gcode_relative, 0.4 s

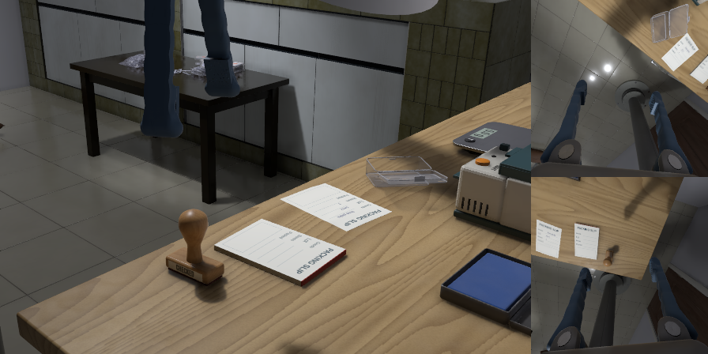R 579 -223 211, 5 0 -100, -1 -100 0, 115. L 565 296 261, 0 0 -100, 0 -100 0, 124. Camera 801 -719 362, -28 88 -38, 95 30 1

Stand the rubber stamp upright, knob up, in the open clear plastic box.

T1 G91 G1 X-27.6 Y22.9 Z-30.5 A-0.5 B-14.7 C-2.2 S72.5
